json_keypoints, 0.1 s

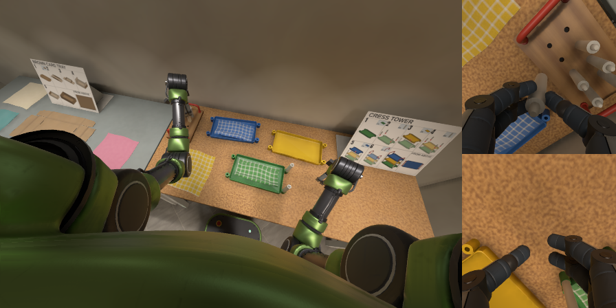R 438 -370 123, 1 0 -100, -82 57 0, 20, tips 0 -19 145, 12 18 146, -12 18 146. L 637 394 179, -6 -5 -100, 76 65 -8, 8, tips 0 13 145, 12 -11 146, -12 -13 147. Base. Camera 97 15 845, 45 10 -89, 22 -97 0
{"right": {"points": [437.0, -370.7, 242.8, 453.9, -381.9, 122.8, 421.3, -359.0, 122.7], "thumb": [0.0, -18.9, 145.3], "index": [11.5, 18.2, 146.5], "middle": [-11.5, 17.8, 146.3]}, "left": {"points": [643.8, 400.0, 298.9, 647.4, 403.6, 178.1, 625.9, 385.4, 180.3], "thumb": [0.0, 13.5, 144.5], "index": [11.5, -11.0, 146.2], "middle": [-11.5, -12.8, 146.6]}, "base": [0.0, 0.0, 0.000]}

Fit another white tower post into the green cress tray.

{"right": {"points": [436.8, -370.9, 242.8, 453.8, -382.0, 122.8, 421.1, -359.1, 122.7], "thumb": [0.0, -19.0, 145.3], "index": [11.5, 17.8, 146.4], "middle": [-11.5, 17.9, 146.2]}, "left": {"points": [615.6, 362.2, 301.0, 615.9, 363.1, 180.6, 600.1, 350.9, 182.2], "thumb": [0.0, -8.3, 133.6], "index": [11.5, 5.4, 138.7], "middle": [-11.5, 7.2, 137.5]}, "base": [0.0, 0.2, 0.000]}
